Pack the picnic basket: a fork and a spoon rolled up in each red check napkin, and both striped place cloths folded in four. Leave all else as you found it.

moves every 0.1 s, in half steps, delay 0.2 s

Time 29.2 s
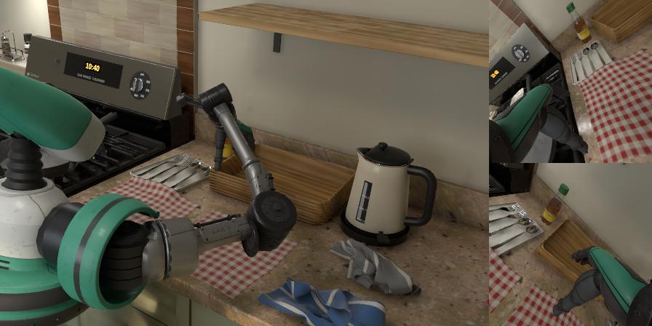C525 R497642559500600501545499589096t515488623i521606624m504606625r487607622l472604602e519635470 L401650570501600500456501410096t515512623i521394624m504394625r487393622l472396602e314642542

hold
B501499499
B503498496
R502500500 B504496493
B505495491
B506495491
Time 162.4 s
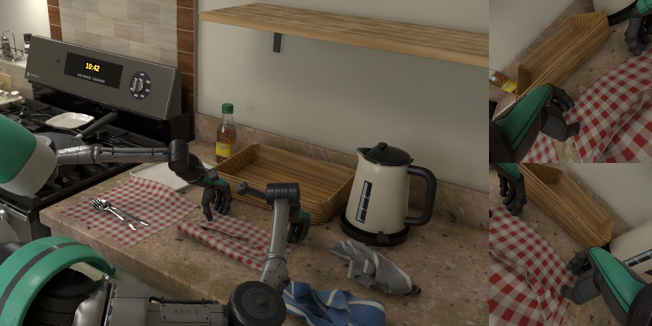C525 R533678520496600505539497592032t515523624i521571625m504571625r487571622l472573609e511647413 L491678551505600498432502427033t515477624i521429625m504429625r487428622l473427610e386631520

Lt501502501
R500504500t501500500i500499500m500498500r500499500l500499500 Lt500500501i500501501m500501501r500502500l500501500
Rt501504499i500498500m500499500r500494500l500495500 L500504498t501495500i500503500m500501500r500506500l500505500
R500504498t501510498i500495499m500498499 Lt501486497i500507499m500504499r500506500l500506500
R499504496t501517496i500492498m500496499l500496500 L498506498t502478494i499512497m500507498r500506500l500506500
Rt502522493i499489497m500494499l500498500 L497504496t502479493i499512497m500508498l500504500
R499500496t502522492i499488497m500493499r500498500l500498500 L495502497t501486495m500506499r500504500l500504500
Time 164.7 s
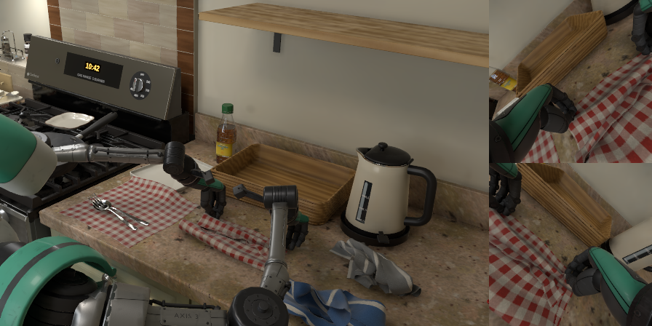C525 R531678516496600505539497592000t516549619i521559625m504555623r487555622l472556609e512647409 L488678548506600498431503427000t516450619i522444624m504447623r487447622l472445610e383629522

Rm500495498 Li498515494m500504498l500502500
Lt503485492
hold
Ri500482493 Lt503484492r500501500
hold
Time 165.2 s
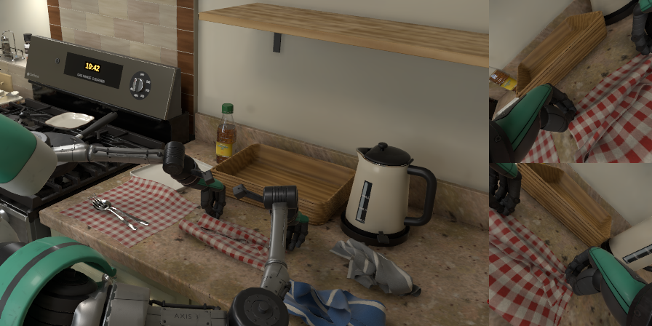C525 R531678516496600505539497592000t516550619i520560625m504555624r487553622l472555609e512647409 L488678548506600498431503427000t515450619i521444625m504448623r487448622l472447610e383629522

R500502502
R501502504498500500500t502513493i498484494r500501500 L501502504t503487493i499515494m501503499
Rt500503499i498490497m501498500r500502500l500502500 Lt501497499i500509497m501500500r500497500l500497500
R501502504498500500500t499490503i498499499m500503501r500506500l500505500 L503504504498500502500t500511504i500500499m500495502r500493500l501495499
R503502504t499485505i499501500m500504502r500506500l500506500 L503504504t500515504i500497500m499493501r500493500l501495499
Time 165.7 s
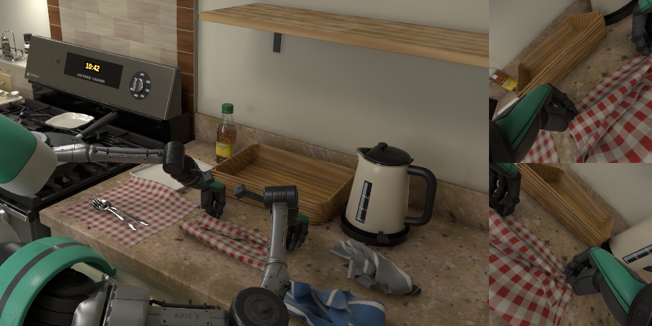C525 R531678516496600504539497592000t516550619i522558625m504555624r487553622l472555609e512647409 L488678548506600498431503427000t515449620i521444625m504448623r487449622l473447610e383629522

R503502504498500500500t499482505i499504500m500507501r500506500l500506500 L505504503498500502500t499515503i500494500m499492501r500492500l499492500
R501502504498500500500t500489503m500507502 L503502504t500511502i500494501m500493502l499493500
R501502506496500501500t500493500i500505500m500508501r500504500l500504500 L503502504498500500500t500509501i500492501m500492502r500495500l499493500
Rt500495500m500507501 L503504504498500500500t500508501m500493502
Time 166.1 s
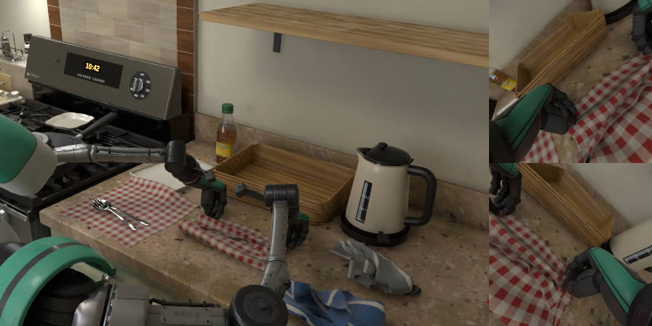C525 R532678517496600503539499592006t515536624i521558625m504557624r487559622l472561609e512647411 L489678549504600498431501427005t515462623i521442624m504443624r487442622l473441609e384629521

R501502504498500502500t500494500i500504500m500508501r500504500l500504500 L503504504496500503500t500507501i500493501m500491502r500496500l500496500
R503502504t500497500m500507501 L503504504t500504500
R503502505498500500500t500498500i500503500m500508501r500504500l500504500 L505504503t500503500i500494500m500491501r500496500l500497500
R503502505 L505506503t500501500m500492501
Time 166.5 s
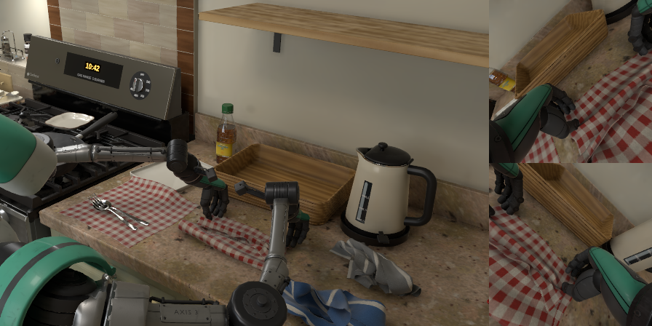C525 R532678517495600502539500592020t515529624i521563625m504564625r487564622l472566609e511647412 L489678549504600496431500427020t515471624i521435625m504437625r487436622l472434609e386630521

R501502506498500500500t500498500i500503500m500507501r500503500l500503500 L503506505498500500500t500502500i500495500m500492501r500497500l500497500
R501502506m500505501 L503502504t500501500m500493501
R501498506500500500500m500503501 L505500503500500500500i500498500
R503494505504500499500 L505496505502500498500t500498500i500499500r500501500l500501500
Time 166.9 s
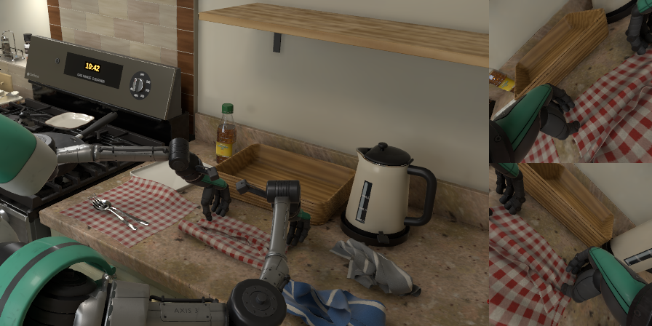C525 R532678518495600501539501592026t515527624i521567625m504570625r487568622l472570609e511647414 L490678550503600496431499427029t515474624i521430625m504431625r487432622l472431609e387630520

R503492504506500499500m500500501 L503492504504500497500t501494499i500503499m500502500r500503500l500502500
R500490502m500497500 L500490502504500497500t501488497i500507499m500505499
R498492500502500500500m500496499 Lt500502500i500502500m500502500r500499500l501499500
R498496500502500500500m500496499 L500496500t500503500i500499500r500499500l501500500
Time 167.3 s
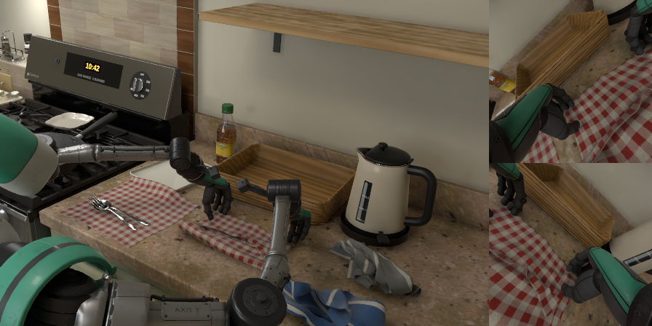C525 R533677519495600503539499592030t515526624i521568625m504573626r487569622l472571609e511647414 L491677551504600497431500427030t515472624i521428625m504426625r487433622l472430609e387630520

Lt499508502i500500501m500502501r500498500l500498500
Lm500503500
L500500500
R500500500502500500500 L500500500502500498500
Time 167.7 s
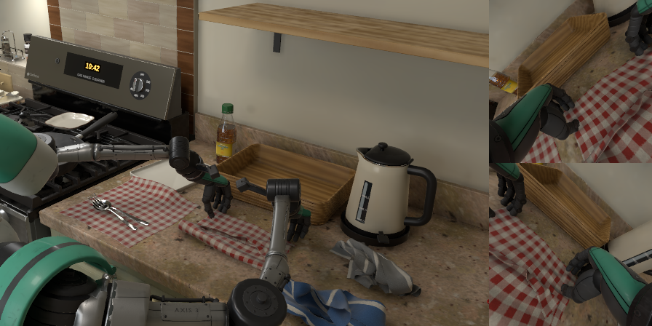C525 R533676520496600504539498592028t515526624i521568625m504569625r487569622l472571609e511647413 L491676551505600498431501427027t515472624i521430625m504429625r487432622l473430609e387629520

R500502502504500497500 L500502500504500497500
R500504502505500497500 L500506502505500495500
R500506502507500496500 L503508504505500495500
R502508502 L500508502505500495500
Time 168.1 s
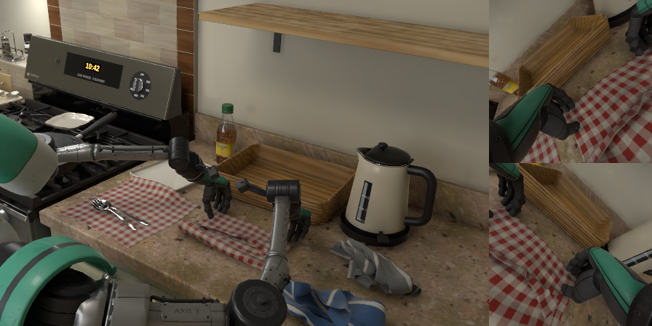C525 R533677520496600505539497592028t515526624i521568625m504568625r487569622l472571609e511647413 L491676551506600499431503427028t515475625i521432626m504432625r487432622l472429609e386629520

R502508500504500499500 L500506500
R500508500 L498508502
hold
L500510502
